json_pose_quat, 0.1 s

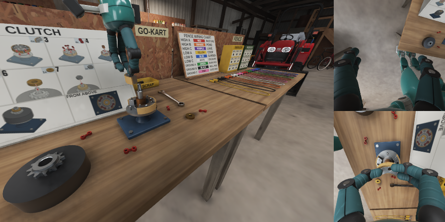R 442 -205 156, 0 -1 -100, 99 -16 0, 24, tips 0 -23 131, 12 11 128, -12 24 132. L 445 355 426, 0 0 -100, 0 -100 0, 126, tips 0 75 145, 12 -74 147, -12 -74 147. Base. Head -46 30. Camera 171 -65 211, 60 -62 -50, -72 -70 0
{"right": {"position": [0.442, -0.205, 0.156], "rotation": [0.004, 0.762, 0.647, -0.002], "gripper": 0.024, "thumb": [0.000, -0.023, 0.131], "index": [0.012, 0.011, 0.128], "middle": [-0.012, 0.024, 0.132]}, "left": {"position": [0.445, 0.355, 0.426], "rotation": [0.002, 1.000, 0.000, 0.001], "gripper": 0.126, "thumb": [0.000, 0.075, 0.145], "index": [0.012, -0.074, 0.147], "middle": [-0.012, -0.074, 0.147]}, "base": [0.000, 0.000, 0.000], "head": [-0.801, 0.519]}

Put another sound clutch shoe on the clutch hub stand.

{"right": {"position": [0.441, -0.196, 0.142], "rotation": [0.000, 0.711, 0.703, -0.002], "gripper": 0.008, "thumb": [0.000, -0.013, 0.126], "middle": [-0.012, 0.009, 0.125]}}
